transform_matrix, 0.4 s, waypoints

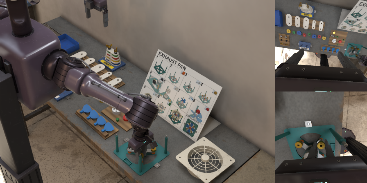R 294 -367 54, 0 0 -100, -100 8 0, 23. L 510 114 467, 0 0 -100, 0 -100 0, 110. Base. Camera -576 -1173 1452, 55 52 -65, 68 -73 -1
right matrix: -0.082 -0.997 -0.001 0.294 -0.997 0.082 0.003 -0.367 -0.003 0.001 -1.000 0.054; gripper: 0.023
left matrix: 1.000 0.000 0.001 0.510 0.000 -1.000 0.001 0.114 0.001 -0.001 -1.000 0.467; gripper: 0.110
base: 0.000 0.000 0.000

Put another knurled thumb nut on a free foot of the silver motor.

right matrix: -0.083 -0.997 -0.002 0.295 -0.997 0.083 0.004 -0.367 -0.004 0.002 -1.000 0.054; gripper: 0.010
left matrix: 1.000 -0.001 -0.001 0.511 -0.001 -1.000 0.001 0.114 -0.001 -0.001 -1.000 0.467
